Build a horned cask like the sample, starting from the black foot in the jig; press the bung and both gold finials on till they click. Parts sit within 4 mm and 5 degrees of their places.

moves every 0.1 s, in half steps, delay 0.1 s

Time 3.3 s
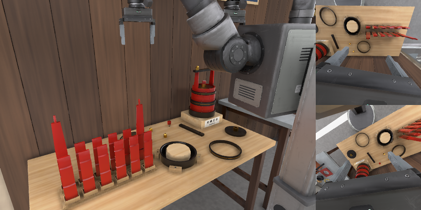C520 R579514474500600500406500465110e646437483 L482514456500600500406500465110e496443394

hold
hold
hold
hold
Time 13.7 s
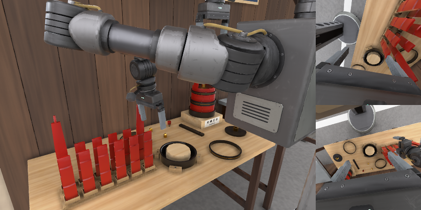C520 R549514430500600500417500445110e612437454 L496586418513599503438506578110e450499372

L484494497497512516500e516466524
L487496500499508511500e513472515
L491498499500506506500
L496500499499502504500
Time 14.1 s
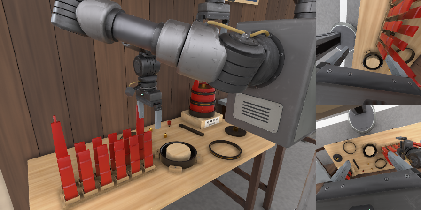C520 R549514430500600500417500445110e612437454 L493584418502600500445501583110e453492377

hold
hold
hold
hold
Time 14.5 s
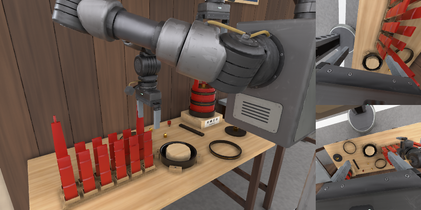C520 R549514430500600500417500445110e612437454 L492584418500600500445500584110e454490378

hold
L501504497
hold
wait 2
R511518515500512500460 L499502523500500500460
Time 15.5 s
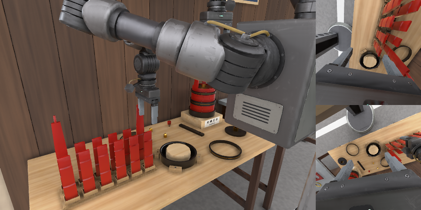C520 R554522436500600501407500462086e613439461 L491584428500600500445500584081e456491384

R561590579500564500500 L491534604500500500461
R560590577500564500500 L493566563
R560590575500564500500 L496592527
R560590575500564500500e536552575 L498592501
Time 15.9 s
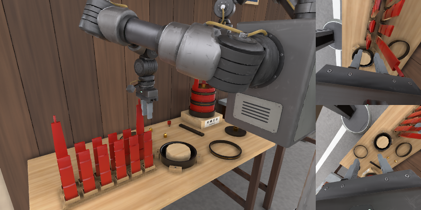C520 R566539452500600500400500504054e619449480 L490593446500600499445501584035e461495398

R558592578500564500500e539554569 L499570498
R561592579500564500500 L499538498
R563592579500566500500
R563590579502566499500
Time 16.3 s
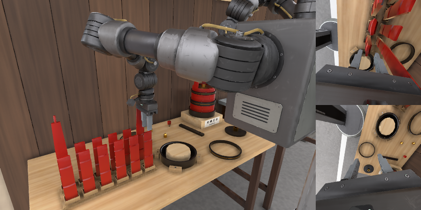C520 R577557467500600500411500546054e626460494 L489605445500600500446500584035e461505401

R563592579502564499500
R560592577502564499500e557572553
R560590577500564500500e560572544
R559590580500564500500e563572539
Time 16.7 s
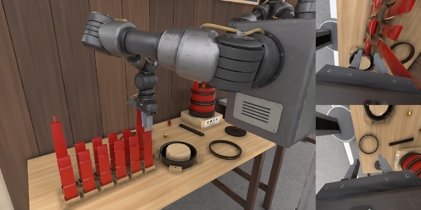C520 R589574483500600500440500580054e636475506 L489605445500600500446500584035e461505401

R561590579500564500500
R561592579502564499500
R561592579502564499500e574594527
R561592579502564499500e576594520
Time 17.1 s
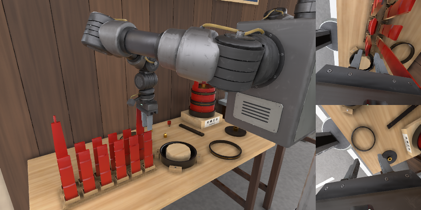C520 R601592499500600500479501598054e649489513 L489604445500600500446500584035e461505401

R561590579502564499500e575598512
R561590579502566499500e566590504
R558590578500566500500e554576500
R556590579501564502500e545562496
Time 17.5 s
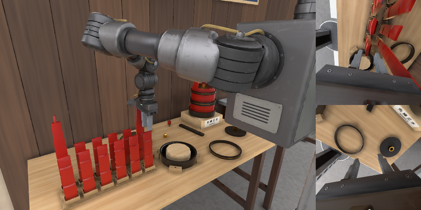C520 R613610514501600499524500597054e663508516 L489605445500600500446500584035e460505401

R557590581503564501500e534558495
R559592580503564501500e527554493
R557590581503564501500e515554495
R553586575503560501500
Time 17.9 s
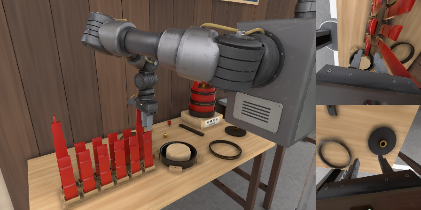C520 R624628530500600499563500578054e670520516 L489605445500600500446500584035e461505401

R545578568503554501500
R528568543501534502500
R510556520500516500500
R497534505
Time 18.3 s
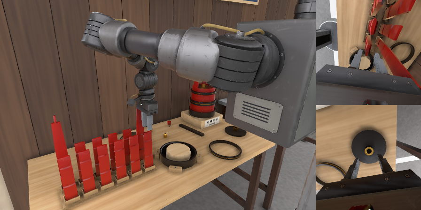C520 R633643541500600499584500555054e670530515 L489604446500600500446500584035e461505401

hold
hold
hold
hold
L502518499
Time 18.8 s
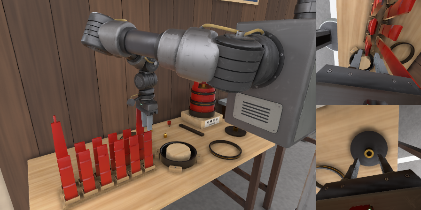C520 R632645541500600500584500554054e668533515 L489604445500600500446500584035e461505401

L500536500
L499552498
L499556498
L499552498e503530510
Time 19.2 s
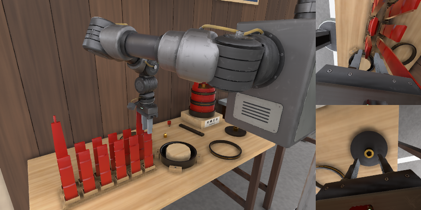C520 R632645541500600500584500555054e668533515 L489610445500600500446500584035e461509402

L500542500
L500524500
hold
hold
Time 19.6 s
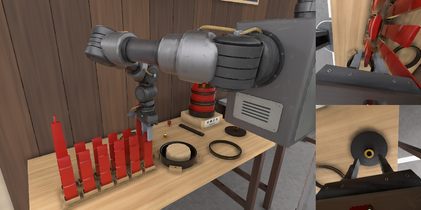C520 R632645541500600500584500555054e668533515 L489618445500600500446500584035e461514404

L500502500502500499493
hold
L500502500500500500493
L500502500500500500493
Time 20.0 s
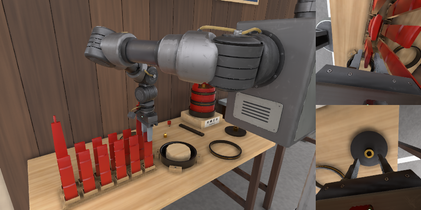C520 R632645541500600500584500555054e668533515 L489618445500600500446500584031e461515403

L500502500500500500493
hold
L502500499500500500493
hold
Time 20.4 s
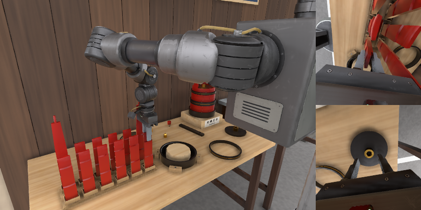C520 R632645541500600500584500555054e668533515 L489618445500600500446500584021e461515403

L500500500500500500493
hold
hold
hold
L500486500
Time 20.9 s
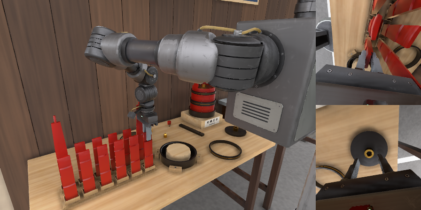C520 R632645541500600500584500555054e668533515 L489618445500600500446500584016e461515403

L500470500
L500454500
L504450499500502500500
L514448498500512500500
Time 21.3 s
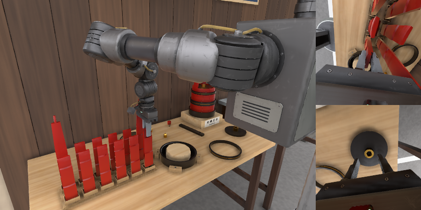C520 R632645541500600500584500555054e668533515 L489612445500600500446500584016e460511402

L526456496500528500500
L547472498500550500500e522468522
L563486501500568500500
L567496506498580501500
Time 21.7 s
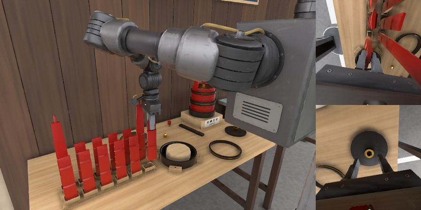C520 R632645541500600500584500555054e668533515 L496604445500600500467500594016e462504403

L562498510500582500500
L553500515500580500500
L546500519500580500500e532488536
L539498525500580500500e534486535
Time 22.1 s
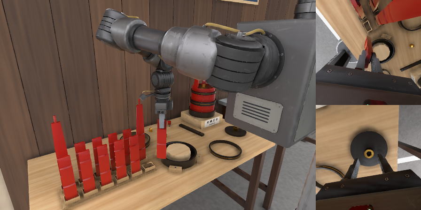C520 R632645541500600500584500555054e668533515 L507603447500600500521500598016e468502411

L534498529500580500500e536486535
L528498535502580499500e535486531
L521498540502582499500
L514498544502582499500
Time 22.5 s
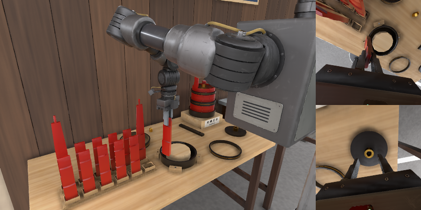C520 R632645541500600500584500555054e668533515 L514603453500600500569500573016e475500418

L509498548500582500500
L509500548500580500500
L509498549501582502500
L508498550503582501500e542484527
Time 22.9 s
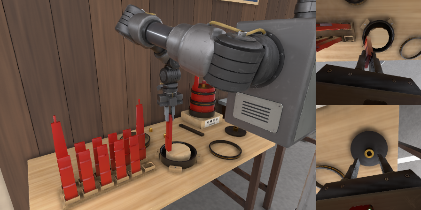C520 R632645541500600500584500555054e668533515 L516602463501600500597500526016e482498423

L508498550502580499500
L508498550500580500500e537498524
L509498548500582500500e533510523
L509498549500582500500e534508523
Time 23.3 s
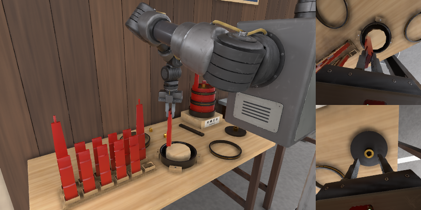C520 R632645541500600500584500555054e668533515 L517602473500600500596500471016e490496428

L507498548502580499500e532510521
L506500546503578501500e534508521
L507504542503572501500e527518519
L505520528501548502500e520528517
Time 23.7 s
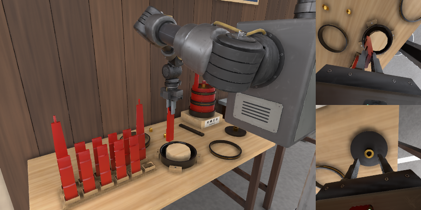C520 R632645541500600500584500555054e668533515 L519601482500600500567500426016e496498433

L502534514500524500500
L499530503
L498514501
hold
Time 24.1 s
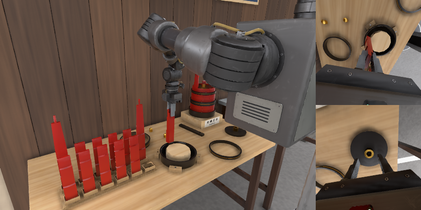C520 R632645541500600500584500555054e668533515 L519606485500600500555500416016e499503435

hold
hold
hold
hold
hold
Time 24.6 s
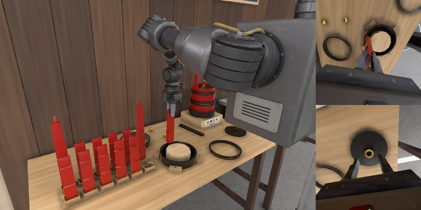C520 R632645541500600500584500555054e668533515 L519606485500600500555500416016e499503435

L499514498
L497530499498500501500
L497544499e500542506
L497550499e495550504
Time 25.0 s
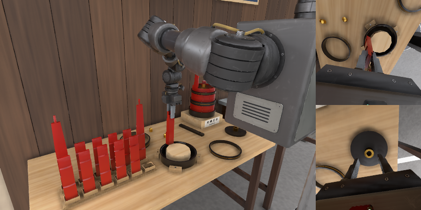C520 R632645541500600500584500555054e668533515 L519609485500600500555500416016e499505436

L497546499e494544502
L499538498
L502520499
hold
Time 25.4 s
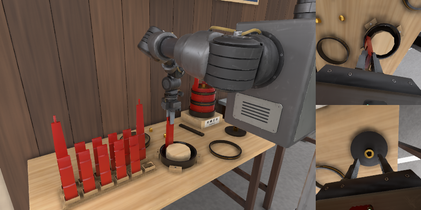C520 R632645541500600500584500555054e668533515 L519617485500600500555500416016e499513436

L500502500
hold
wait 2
L499502498500500500519
hold
